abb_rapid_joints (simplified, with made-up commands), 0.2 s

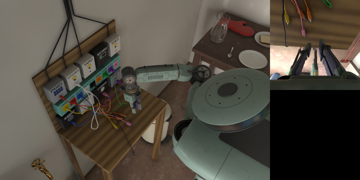R joints 76 104 -77 120 114 -101 -136, 576 -93 110, -16 -2 -99, 7 -100 1, 24. Torso joints 604. Base. Camera 81 568 1250, 39 -51 -77, -80 -60 0
MoveAbsJ [75.6,103.6,-76.7,120.4,114.5,-101.0,-135.9], v10, fine, tool0;
g_MoveTo 24.0;
Set_torso [603.9];
Set_base [0.0,0.0,0.0];

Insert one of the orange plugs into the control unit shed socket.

MoveAbsJ [72.0,100.3,-81.5,119.8,108.0,-99.4,-145.2], v300, fine, tool0;
